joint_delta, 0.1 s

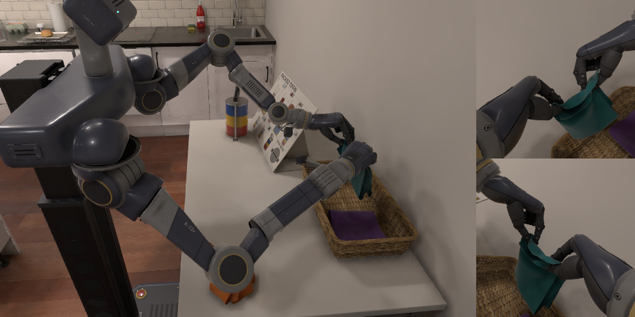R joints 20 57 -55 68 70 -21 -25, 713 8 1067, 56 48 -67, 52 43 74, 0, tips 14 39 125, 25 51 126, 7 53 127, -10 43 56, -22 42 51. L joints 31 105 -124 84 157 31 -37, 706 96 1078, 67 -25 -70, -65 24 -72, 0, tips 16 -40 125, 25 -51 126, 7 -51 126, -10 -43 56, -22 -42 51. Torso joints 590. Base. Camera 291 -755 1604, 7 83 -55, 100 -8 0

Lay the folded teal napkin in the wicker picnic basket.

R475505501467535524458500t503524490i496488495m499487493r500500500l501499501 L512487505485478487508501t501476490i496513494m498512493r500500500l501500500 B500500500
